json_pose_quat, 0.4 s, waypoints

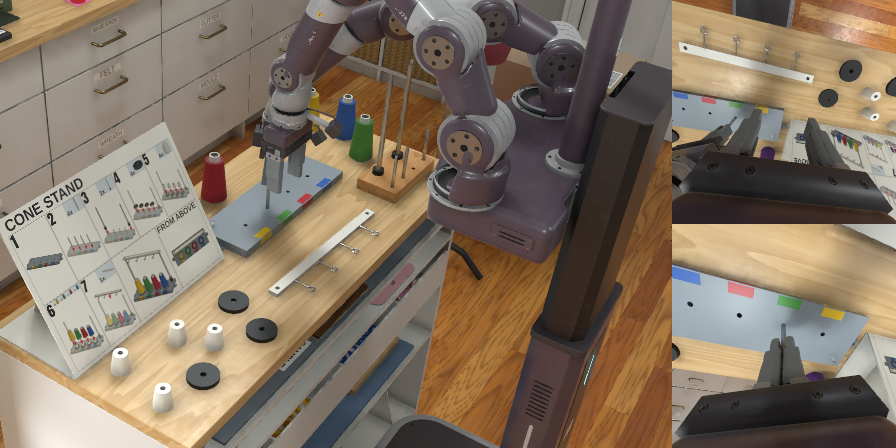R 528 71 77, 8 4 -100, -42 91 0, 7. L 408 208 199, 0 0 -100, 0 100 0, 60. Base. Camera -371 1495 1188, 37 -72 -59, -85 -51 9
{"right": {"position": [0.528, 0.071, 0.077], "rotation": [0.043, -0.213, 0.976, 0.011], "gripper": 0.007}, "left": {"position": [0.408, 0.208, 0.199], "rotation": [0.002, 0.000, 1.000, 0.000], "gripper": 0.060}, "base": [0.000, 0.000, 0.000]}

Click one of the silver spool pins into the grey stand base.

{"right": {"position": [0.528, 0.071, 0.070], "rotation": [0.045, -0.213, 0.976, 0.010], "gripper": 0.000}, "left": {"rotation": [0.002, 0.000, 1.000, 0.001]}}
